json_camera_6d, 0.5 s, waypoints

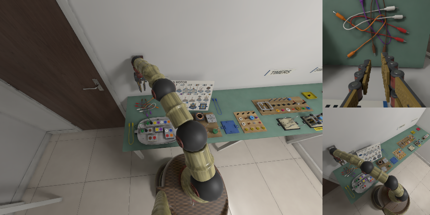R -174 -172 1004, -1 55 83, -98 14 -10, 20. Base. Camera 931, 0 -55 -83
{"arm": {"position": [-0.174, -0.172, 1.004], "rotation": [0.176, 0.821, -0.543, -0.984, 0.144, -0.101], "gripper": 0.020}, "base": [0.000, 0.000, 0.000]}

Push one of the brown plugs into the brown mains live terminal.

{"arm": {"position": [-0.164, -0.079, 1.144], "rotation": [0.273, 0.805, -0.526, -0.962, 0.220, -0.163], "gripper": 0.020}, "base": [0.000, 0.000, 0.000]}
